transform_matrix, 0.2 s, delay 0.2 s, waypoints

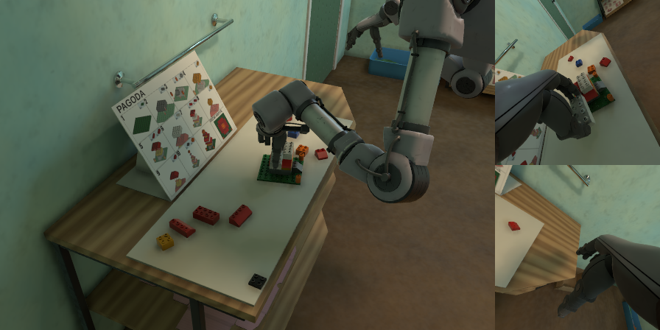R 401 -302 992, 1 -10 -100, 100 1 1, 96, tips 15 -12 123, 26 105 124, 5 106 125, -16 106 122, -40 102 103. L 339 275 886, 1 0 -100, -55 84 0, 57, tips 14 -11 124, 24 -83 125, 5 -83 125, -12 -41 57, -27 -39 52. Base. Camera -239 1089 1583, 52 -62 -59, -77 -64 0
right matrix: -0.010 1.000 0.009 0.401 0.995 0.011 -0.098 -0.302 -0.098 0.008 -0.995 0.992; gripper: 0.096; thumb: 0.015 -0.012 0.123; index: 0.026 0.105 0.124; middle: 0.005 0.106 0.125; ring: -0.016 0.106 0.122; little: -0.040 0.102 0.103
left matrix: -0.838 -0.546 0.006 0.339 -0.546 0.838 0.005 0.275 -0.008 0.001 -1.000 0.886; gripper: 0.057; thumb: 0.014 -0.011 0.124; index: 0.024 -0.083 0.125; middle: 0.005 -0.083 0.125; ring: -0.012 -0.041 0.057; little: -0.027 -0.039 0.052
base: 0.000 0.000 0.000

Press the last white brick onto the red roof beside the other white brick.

right matrix: -0.014 1.000 0.005 0.401 0.995 0.015 -0.097 -0.303 -0.097 0.003 -0.995 0.992
left matrix: -0.830 -0.558 0.002 0.389 -0.558 0.830 0.001 0.206 -0.002 -0.001 -1.000 0.896; gripper: 0.043; thumb: 0.017 -0.045 0.117; index: 0.022 -0.064 0.123; middle: 0.005 -0.066 0.122; ring: -0.012 -0.043 0.055; little: -0.028 -0.040 0.051
